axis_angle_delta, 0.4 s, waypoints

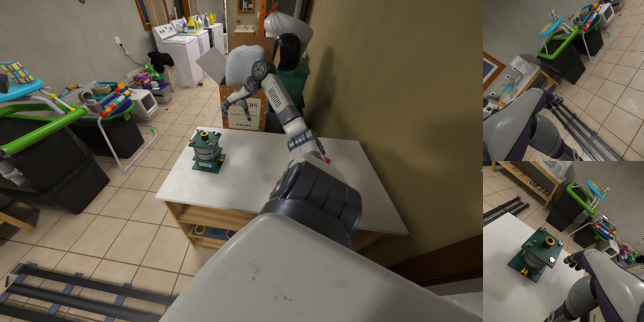R 457 -622 273, 0 0 -100, 95 32 0, 96, tips 15 -12 123, 21 106 124, 4 107 125, -12 107 122, -28 104 102. L 625 -5 405, 0 0 -100, -100 0 0, 96, tips 15 12 123, 21 -106 124, 4 -106 125, -13 -107 122, -28 -104 102. Base. Head -58 46. Camera 92 -69 662, 37 -60 -72, -85 -52 0

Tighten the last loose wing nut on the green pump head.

done
